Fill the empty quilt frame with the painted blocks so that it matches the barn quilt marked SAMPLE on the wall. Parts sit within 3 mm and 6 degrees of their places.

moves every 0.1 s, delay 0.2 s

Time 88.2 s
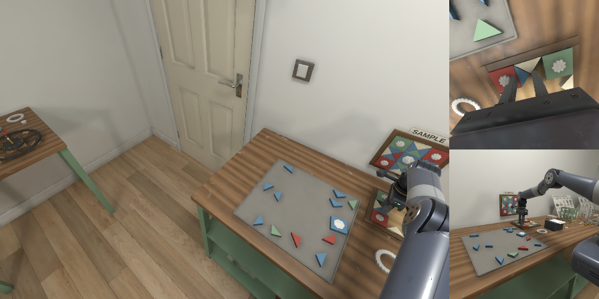C545 R659688351500600500563499578033e606600291

R458493520501502498500
R451498524501502498500
R449499526502502497500
R453501523502502498500
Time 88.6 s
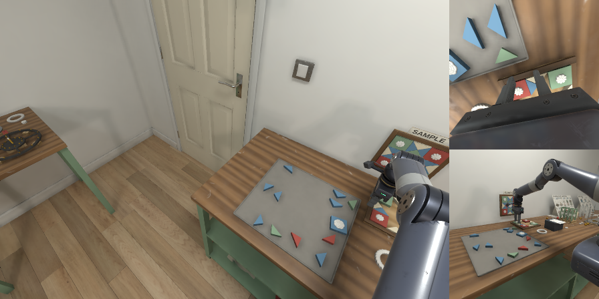C545 R645683358503600501565497576040e599591294

R460503520501502498500
R474504513
R486504506
R495502501501500500500
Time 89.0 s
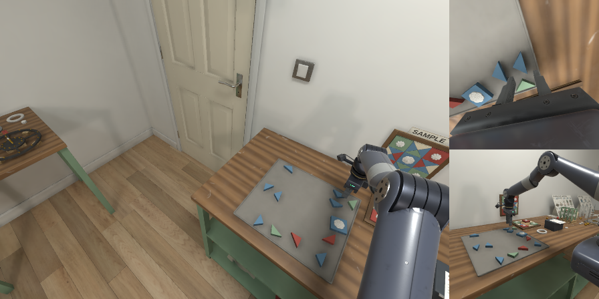C545 R626684368507600503567493574040e588586299

hold
hold
hold
R500503499
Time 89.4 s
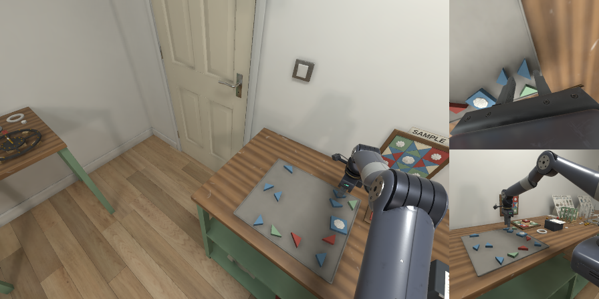C545 R624685369507600504567493574040e586586300

R499508499500501501500
R499512499
R499513499
R499510499
R500506499
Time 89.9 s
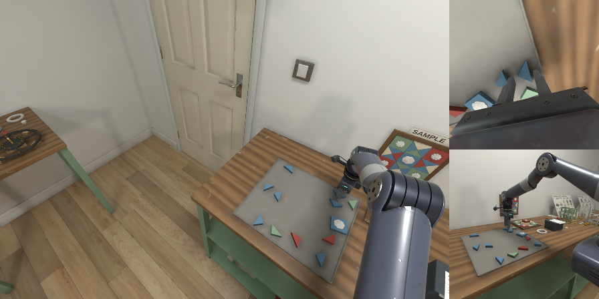C545 R624689369506600503568493573040e586589301

hold
R500500499500500500483
hold
hold
